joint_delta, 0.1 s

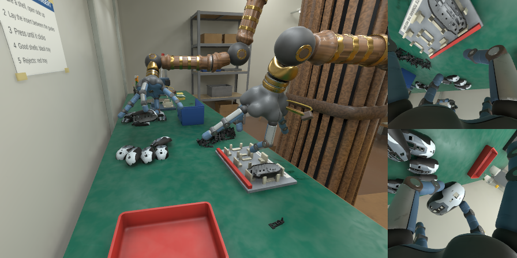R joints 17 9 -7 83 47 -89 -74, 638 -140 194, 15 71 -69, 37 61 70, 55, tips 0 -37 179, 132 0 168, 0 38 179, -136 0 166. L joints -10 -29 8 122 26 -84 -82, 350 144 164, 11 -39 -92, -5 92 -39, 72, tips 0 46 179, 146 0 158, 0 -46 179, -146 0 158. Torso joints 628. Camera 651 644 401, -23 -91 -35, -97 25 -1

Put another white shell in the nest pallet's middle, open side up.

R501494512507595448500485t500503499i501500499m500497499r497500498 L517551541471602440480500t500500500i499500500m500501500r501500500
